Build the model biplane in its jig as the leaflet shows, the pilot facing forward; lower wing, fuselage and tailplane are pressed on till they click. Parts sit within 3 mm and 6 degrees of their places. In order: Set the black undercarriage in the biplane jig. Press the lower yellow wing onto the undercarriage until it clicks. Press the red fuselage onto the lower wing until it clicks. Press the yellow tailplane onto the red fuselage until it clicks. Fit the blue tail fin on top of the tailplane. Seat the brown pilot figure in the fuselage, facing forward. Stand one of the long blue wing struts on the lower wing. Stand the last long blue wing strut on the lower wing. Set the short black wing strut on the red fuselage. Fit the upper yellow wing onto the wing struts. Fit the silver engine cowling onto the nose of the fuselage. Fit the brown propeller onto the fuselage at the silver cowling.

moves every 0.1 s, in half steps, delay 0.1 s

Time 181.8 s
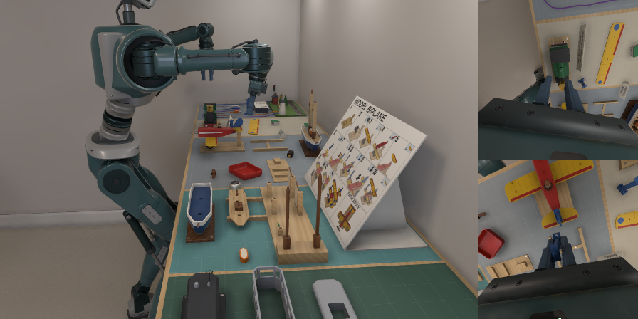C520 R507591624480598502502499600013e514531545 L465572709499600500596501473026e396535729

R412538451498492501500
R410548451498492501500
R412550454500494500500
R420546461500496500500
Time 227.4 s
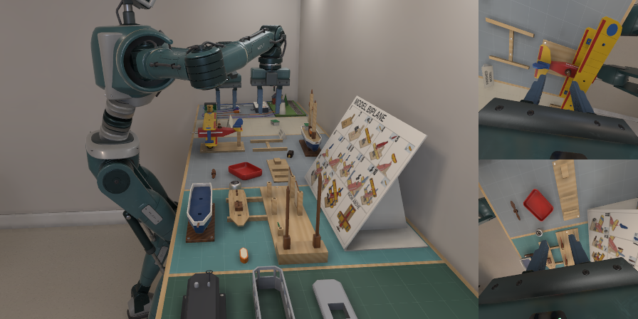C520 R524571543500600500600500506041e482530481 L491587627498600500401498485049e462544693

L605518506503482498500
L601532504502484499500
L594546504500486497500
L574558504500488497500
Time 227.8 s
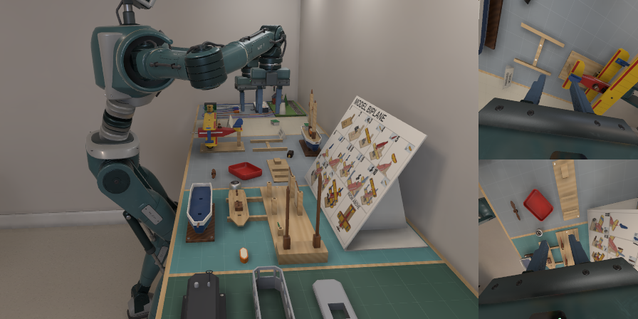C520 R524571543500600500600500506041e482530481 L514590628498600500404498472049e467543684

L550562502500492497500
L527552502500496497500e504516482
L510536500e501508494
L503516500
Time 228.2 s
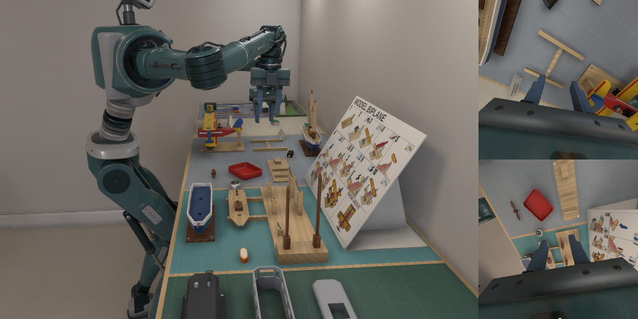C520 R525571543500600500600500506041e482530481 L526603628499600500406499466049e469547676

hold
hold
L500502500 B499499499
B496495497
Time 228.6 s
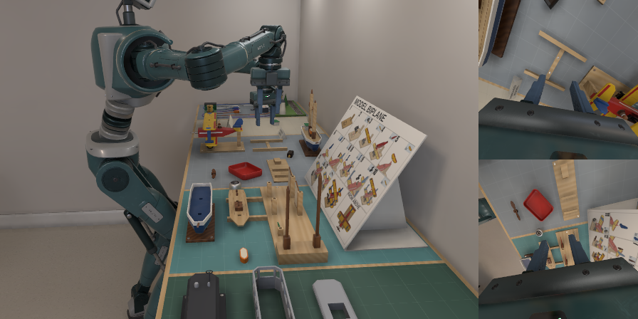C520 R524571543500600500600500506041e482530481 L526604628500600500406500466049e469547676

B493490494
B489486490
B484481486
B480477483
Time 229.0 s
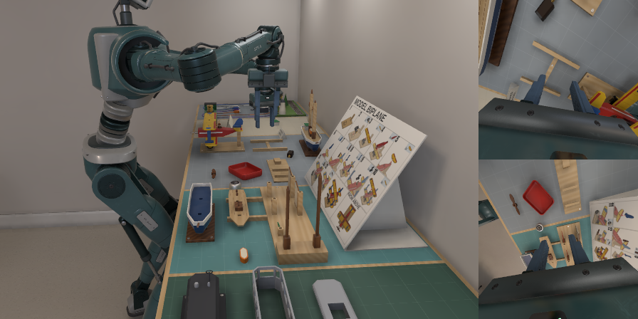C520 R522571535499600500600501504041e478530475 L525605620500600500405500468049e469548671

L499498498 B478473481
B476470479
B473467478
B471466476
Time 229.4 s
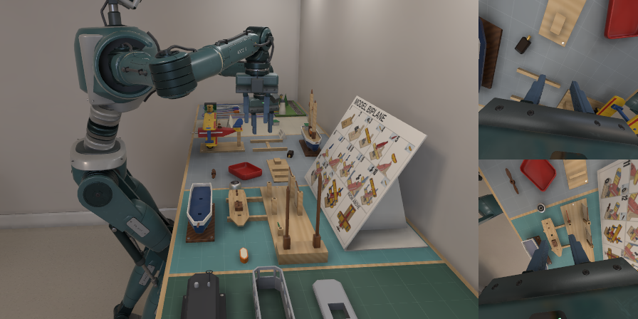C520 R512571513500600500600500498041e466530457 L521605598500600500403500474049e469548653

B471465475
B471464474
B470464475
B471465476
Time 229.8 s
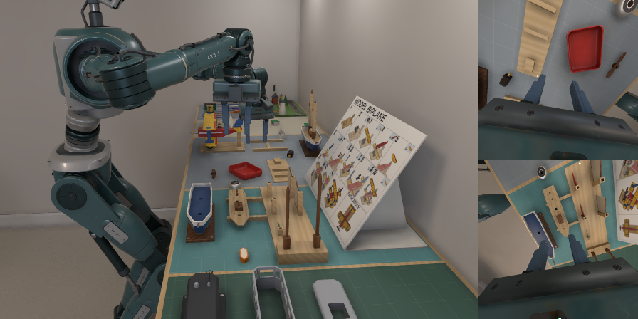C520 R497571483500600501599500489041e444530429 L512605566500600500402500483049e465548623

B472466476
B474469477
B477472480
B480475483
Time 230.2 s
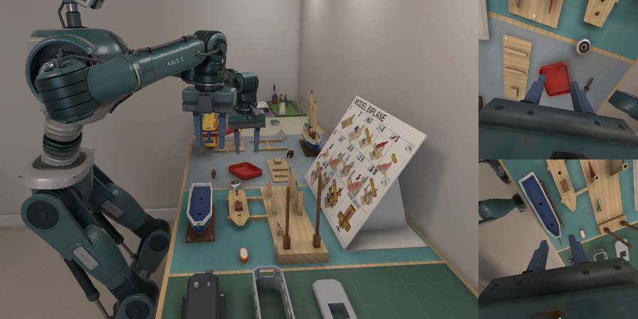C520 R484571462500600501599500483041e430530414 L505604545500600501401500489049e461548607

B483478485
B486483488
B490488491
B494493495
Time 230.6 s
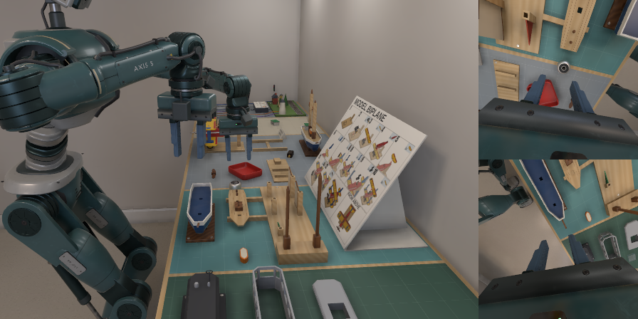C520 R475571448500600501598500479041e418530401 L499604530500600501400500493049e458548592

hold
hold
L500502500
L497512500
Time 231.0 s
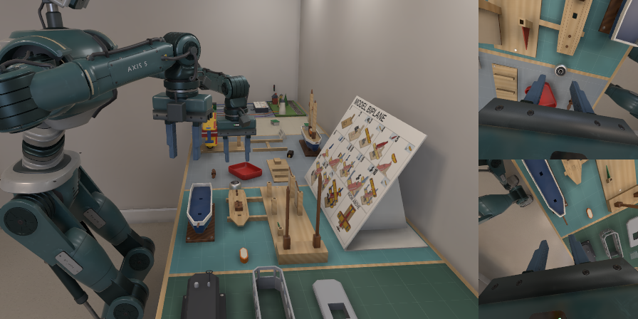C520 R473571447500600501598500478041e415530399 L498605528500600500400500493049e457548590

L496526501
L492544503
L490556503500502500500
L491546502
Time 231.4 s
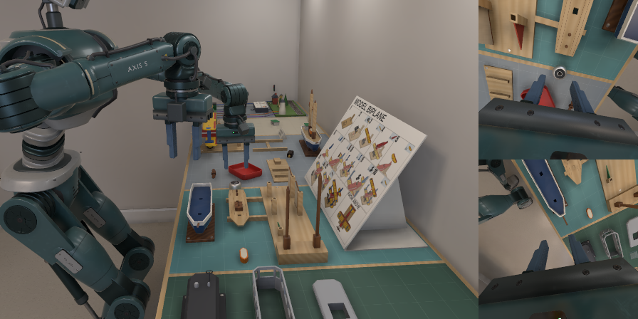C520 R473571447500600501598500478041e415530399 L496613528500600500400500494049e456552590

L496530501
L497514500
hold
hold
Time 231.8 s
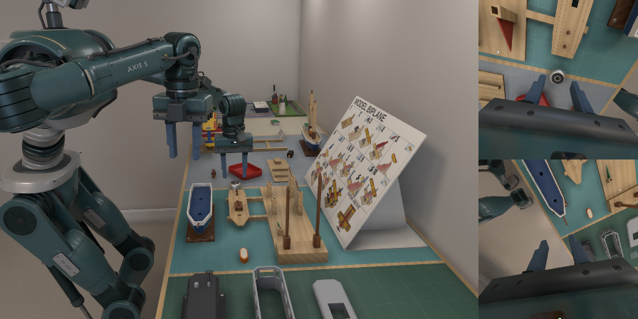C520 R473571447500600501598500478041e415530399 L496617529500600500400500494049e455554590

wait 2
L501508502
L502518503
L501528504
L501534504
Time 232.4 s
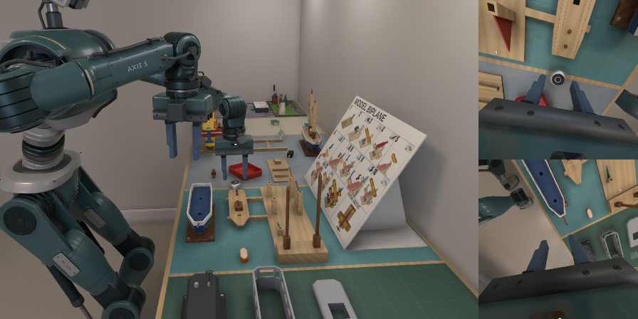C520 R473571447500600501598500478041e415530399 L496620529500600500400500494049e455555590

L501528502499500498500
L500518500
L500508500
hold
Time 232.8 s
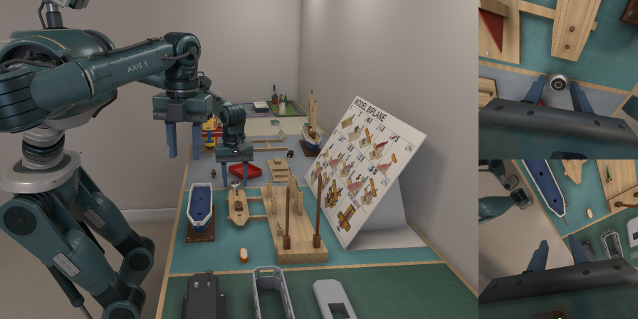C520 R473571447500600501598500478041e415530399 L496625529500600500400500494049e454558590

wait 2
L500500500
hold
L500504500
L500506500
L500508500
L500508500
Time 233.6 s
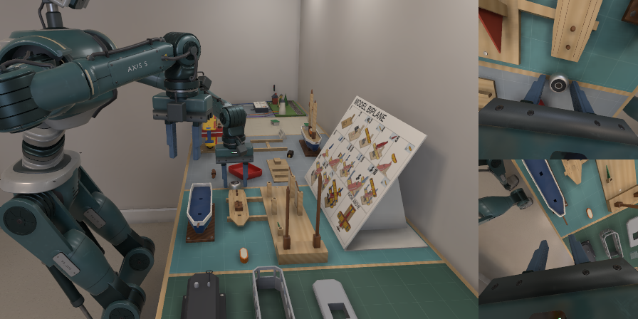C520 R473571447500600501598500478041e415530399 L496626529500600500400500494049e454559590

L500508500
L500508500
L500500500
hold
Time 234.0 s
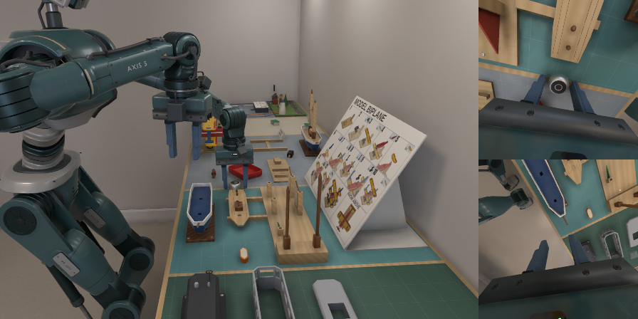C520 R473571447500600501598500478041e415530399 L496627529500600500400500494049e454559589

hold
L500500500
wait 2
L499498498
L499496498500500500493
L500496500
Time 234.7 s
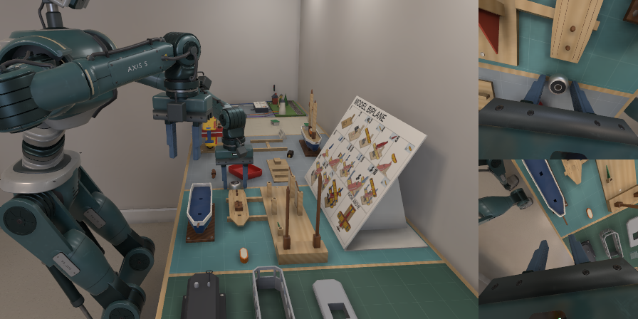C520 R473571447500600501598500478041e415530399 L496627529500600500400500494049e454559589

L500498500500500500493
L500500500500500500493
L500500500500500500493
L500500500500500500493
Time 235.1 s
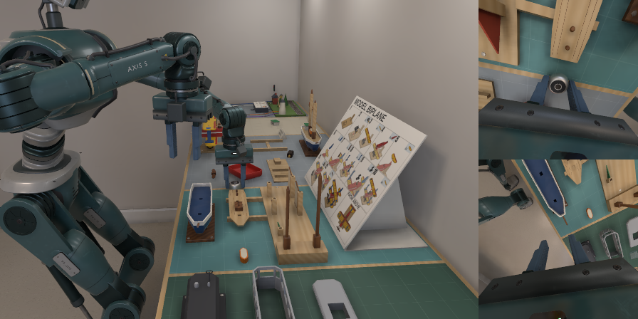C520 R473571447500600501598500478041e415530399 L496626529500600500400500494036e454559589

hold
L500500500500500500493
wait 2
L500484500
L502466503500502500500
L509440516499506496500
L514422532501510492500
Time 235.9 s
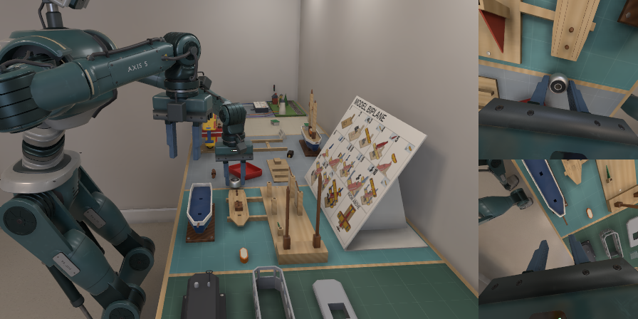C520 R473571447500600501598500478041e415530399 L496623529501600500400501495036e454557590

L524416552504518482500
L533424570505528474500
L539434584507534467500
L541442590511538462500e479460591
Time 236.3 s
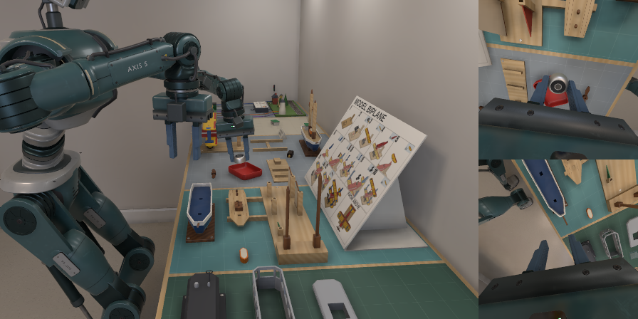C520 R473571447500600501598500478041e415530399 L502604542517598501402517512036e454547608

L537448595514540459500e470460593
L534452597518540458500
L528452599523540457500
L522452601527540457500
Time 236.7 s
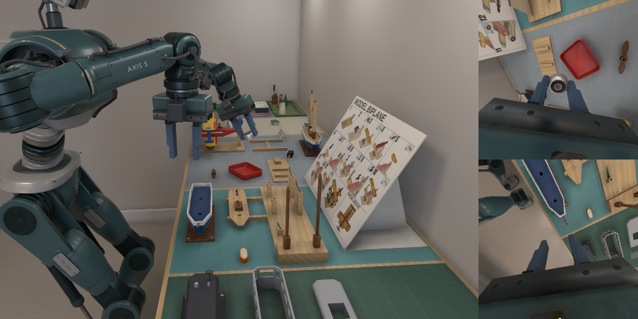C520 R473571447500600501598500478041e415530399 L509594561544590502417540539036e448541624

L513454603532538456500
L503454603533534455500
L490454603536530455500
L479456601539528455500
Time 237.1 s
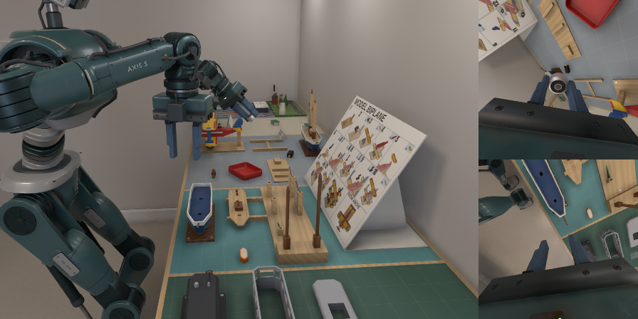C520 R473571447500600501598500478041e415530399 L512583583572569504449550570036e433537643

L466462597540524457500
L452470592540520460500
L439478584538516464500
L425486577536512465500
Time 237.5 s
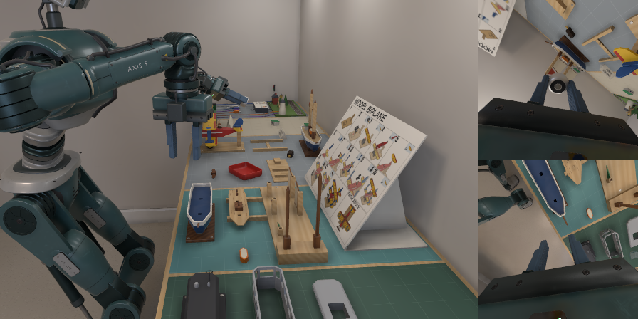C520 R473571447500600501598500478041e415530399 L504575604591541505479537590036e409537658

L415496567533508467500
L410506556529506473500
L408518545525504476500
L405528534520502480500
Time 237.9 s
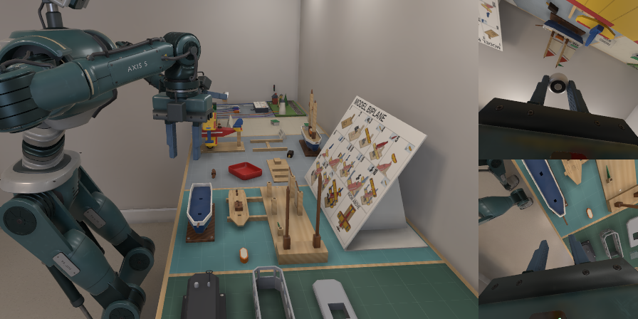C520 R473571447500600501598500478041e415530399 L483574620599516505492515599036e378535663

L403538524516502485500
Re502500499 L405544517515502486500e461488495
L410552508512502489500
L414562503507502492500
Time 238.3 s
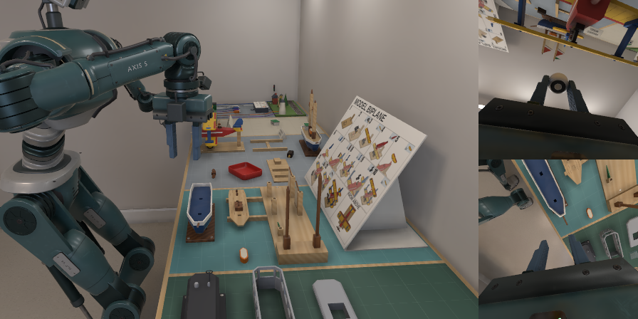C520 R473571447500600501598500478041e415530399 L462583625600504505495504600036e369532663

L419572496504500495500
L430578493505500496500
L455582494503500498500
L480578497e556564495
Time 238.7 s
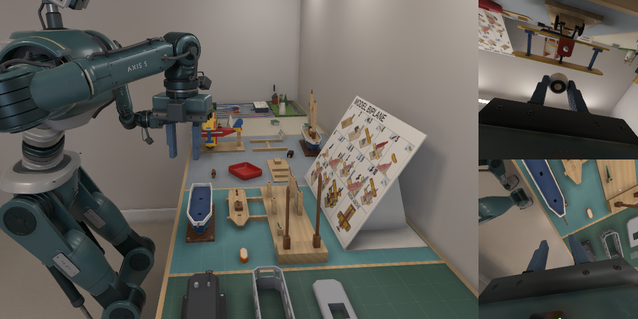C520 R473571447500600501598500478041e415530399 L445599624600501505495500600036e379540663

L501558502
L511534504
L512514503
L506504501
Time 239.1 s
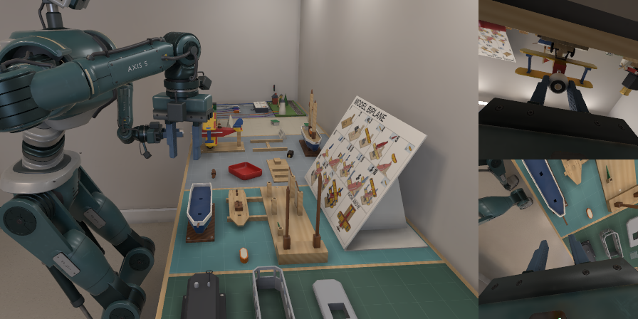C520 R473571447500600501598500478041e415530399 L445609625600501505495500600036e384546662

hold
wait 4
L503498500
L507498502
L510496503497500500500
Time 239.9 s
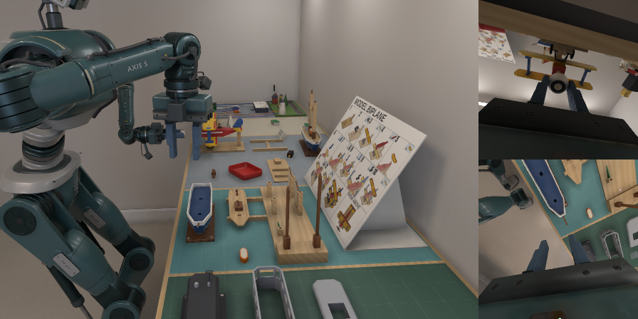C520 R473571447500600501598500478041e415530399 L446609625600501505495500600036e384546662

L511498502
L511500502
L510500500
L510500500
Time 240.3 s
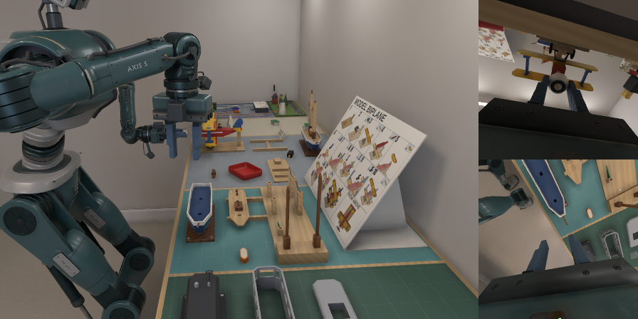C520 R473571447500600501598500478041e415530399 L448609625600501505495501600036e384546662

L510500500
L508500501
L507500500
L507500500
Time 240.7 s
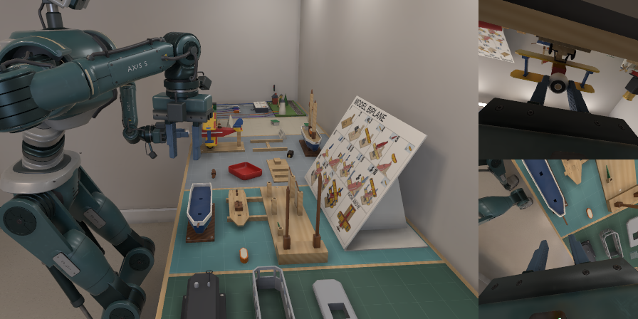C520 R473571447500600501598500478041e415530399 L450609625600501505495501600036e385546662

L507500500
L508500501
L510500500
L510500500
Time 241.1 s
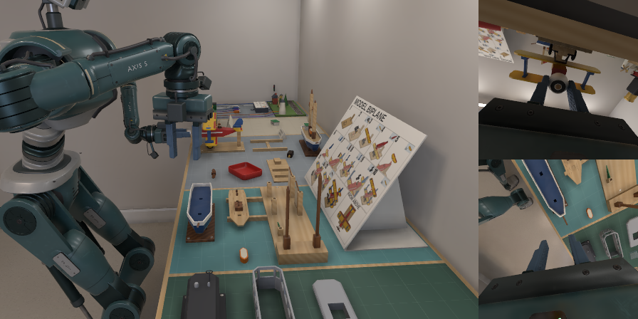C520 R473571447500600501598500478041e415530399 L452609625600501505495501600036e385547662

L511500502
L511500502
L508500501
L507500500
